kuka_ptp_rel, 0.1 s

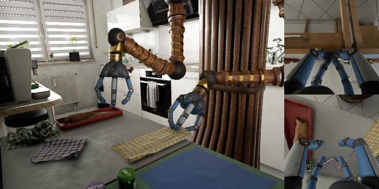R joints -57 14 52 114 -12 -114 -61, 603 -144 887, 14 0 -99, 50 86 7, 69, tips 0 -45 179, 45 0 179, 0 44 179, -45 0 179. L joints -61 -33 7 121 -42 -62 21, 449 97 778, 77 0 -64, -45 71 -54, 18, tips 0 22 177, 16 0 175, 0 -15 175, -16 0 175. Torso joints 433. Base. Camera 1007 630 1100, -58 -79 -22, -80 60 -5

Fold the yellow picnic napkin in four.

L: GRIP(14.4)
L: SET_thumb({thumb_x 0.0, thumb_y -1.7, thumb_z 0.0})
L: SET_index({index_x -1.0, index_y 0.0, index_z 0.1})
L: SET_middle({middle_x 0.0, middle_y 1.0, middle_z 0.1})
L: SET_ring({ring_x 1.1, ring_y 0.0, ring_z 0.0})
